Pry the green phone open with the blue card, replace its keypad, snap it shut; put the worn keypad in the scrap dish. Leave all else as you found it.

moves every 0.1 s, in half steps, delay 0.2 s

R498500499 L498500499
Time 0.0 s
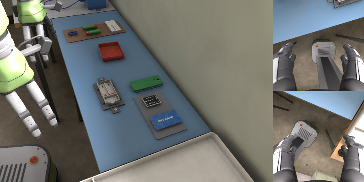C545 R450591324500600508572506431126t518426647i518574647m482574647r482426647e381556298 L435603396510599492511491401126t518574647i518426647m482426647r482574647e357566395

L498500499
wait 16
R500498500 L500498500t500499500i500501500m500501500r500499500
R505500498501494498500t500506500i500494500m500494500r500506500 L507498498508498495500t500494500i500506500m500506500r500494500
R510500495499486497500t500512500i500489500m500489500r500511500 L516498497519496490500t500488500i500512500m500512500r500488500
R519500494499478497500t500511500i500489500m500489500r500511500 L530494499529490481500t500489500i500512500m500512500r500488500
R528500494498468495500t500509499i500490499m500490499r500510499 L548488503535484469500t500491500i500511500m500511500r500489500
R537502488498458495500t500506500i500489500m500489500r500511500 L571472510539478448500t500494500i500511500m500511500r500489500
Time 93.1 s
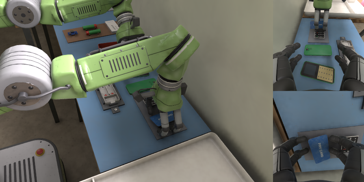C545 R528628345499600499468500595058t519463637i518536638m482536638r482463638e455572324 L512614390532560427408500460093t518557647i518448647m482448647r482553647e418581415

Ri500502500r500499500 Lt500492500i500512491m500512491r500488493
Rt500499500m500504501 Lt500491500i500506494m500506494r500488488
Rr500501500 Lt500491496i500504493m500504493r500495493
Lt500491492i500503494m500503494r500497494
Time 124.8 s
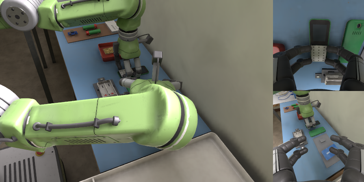C545 R517595345502557582600500498060t519462639i518538639m482537639r482462639e442578306 L502629398500600499541499409033t518525630i518476630m482476630r482525631e425574400

L497502501
L496502500i500501500
hold
L498500499
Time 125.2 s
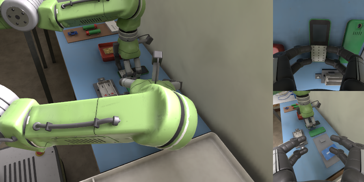C545 R517595345502557582600500498060t519462639i518538639m482537639r482462639e442578306 L502629398500600499541499409033t518525630i518476630m482476630r482525631e425575401

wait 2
Lr500498499
Lm500501500r500499500
Lt500501500i500499500m500499500r500501500
Lt500502500i500498500m500498500r500502500
Lt500503500i500497500m500497500r500503500
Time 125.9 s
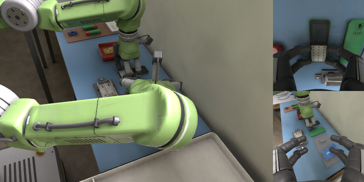C545 R517595345502557582600500498060t519462639i518538639m482537639r482462639e442578306 L502629398500600499541499409033t518525630i518476630m482476630r482525631e425575401

Lt500503500i500496500m500496500r500504500
hold
hold
hold
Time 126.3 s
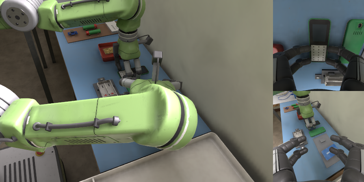C545 R517595345502557582600500498060t519462639i518538639m482537639r482462639e442578306 L502629398500600499541499409040t518529630i518473630m482473630r482528631e425575401

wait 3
L498476499t500504502i500495502m500495502r500504502
L505454493t500505504i500494504m500494504r500505503
L524458471
L545476449
